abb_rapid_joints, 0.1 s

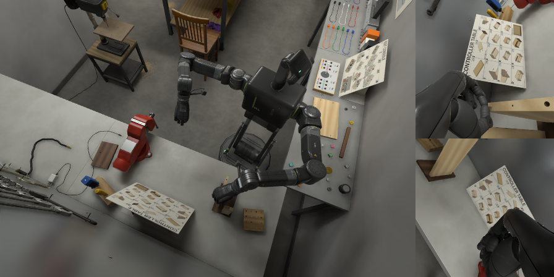R joints 95 80 -66 118 93 -78 2, 398 -332 331, 10 -14 -98, 82 58 0, 0, tips 21 44 80, 18 47 124, 6 44 74, -10 40 66, -23 39 60. L joints 99 27 -87 76 79 -56 3, 626 68 295, 26 11 -96, -68 73 -10, 0, tips 18 -39 106, 20 -51 106, 7 -44 71, -9 -40 62, -21 -39 56. Torso joints 376. Base. Camera 785 110 1380, -33 -24 -91, -57 82 -1
T_ROB_R: MoveAbsJ [95.0,79.9,-66.0,118.2,93.0,-78.4,1.8], vmax, fine, tool0;
T_ROB_R: g_MoveTo 0.0;
T_ROB_R: Set_thumb [21.1,44.2,80.3];
T_ROB_R: Set_index [17.5,46.9,124.2];
T_ROB_R: Set_middle [5.8,43.7,74.5];
T_ROB_R: Set_ring [-10.2,39.9,66.0];
T_ROB_R: Set_little [-22.6,39.2,60.1];
T_ROB_L: MoveAbsJ [99.1,26.7,-87.2,76.3,78.9,-56.4,2.8], vmax, fine, tool0;
T_ROB_L: g_MoveTo 0.0;
T_ROB_L: Set_thumb [18.0,-39.5,106.2];
T_ROB_L: Set_index [19.9,-50.5,106.3];
T_ROB_L: Set_middle [6.7,-43.6,70.9];
T_ROB_L: Set_ring [-9.4,-39.9,62.4];
T_ROB_L: Set_little [-20.6,-39.2,56.4];
Set_torso [376.1];
Set_base [0.0,0.0,0.0];

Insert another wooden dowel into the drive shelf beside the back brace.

T_ROB_R: MoveAbsJ [95.0,79.7,-66.1,117.9,92.9,-78.4,1.8], vmax, fine, tool0;
T_ROB_R: Set_thumb [21.7,43.6,80.6];
T_ROB_R: Set_index [17.3,47.5,125.3];
T_ROB_R: Set_middle [5.8,43.7,74.4];
T_ROB_R: Set_ring [-10.3,39.9,65.9];
T_ROB_R: Set_little [-22.4,39.3,60.5];
T_ROB_L: MoveAbsJ [97.5,27.0,-87.8,76.7,77.8,-55.4,3.1], vmax, fine, tool0;
T_ROB_L: Set_thumb [18.4,-41.3,105.7];
T_ROB_L: Set_index [20.1,-48.8,106.5];
T_ROB_L: Set_middle [6.7,-43.6,68.6];
T_ROB_L: Set_ring [-10.0,-41.0,60.8];
T_ROB_L: Set_little [-20.6,-40.2,54.8];
Set_base [-0.1,0.1,0.0];
